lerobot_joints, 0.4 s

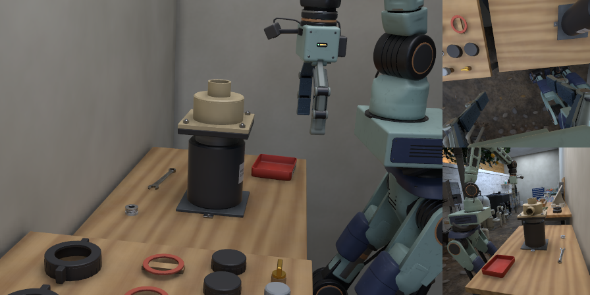R joints -31 11 20 113 -5 57 53, 300 311 312, 0 0 -100, 0 -100 0, 138. Torso joints 354. Camera 507 1360 571, -4 -96 -28, -100 3 4
{"j1.pos": -31.5, "j2.pos": 11.4, "j3.pos": 19.6, "j4.pos": 112.6, "j5.pos": -4.5, "j6.pos": 56.7, "j7.pos": 53.1, "grip.pos": 100, "t1.pos": 354.3}

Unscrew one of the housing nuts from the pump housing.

{"j1.pos": -30.6, "j2.pos": 11.1, "j3.pos": 18.9, "j4.pos": 112.5, "j5.pos": -4.2, "j6.pos": 57.1, "j7.pos": 53.3, "grip.pos": 71, "t1.pos": 353.3}
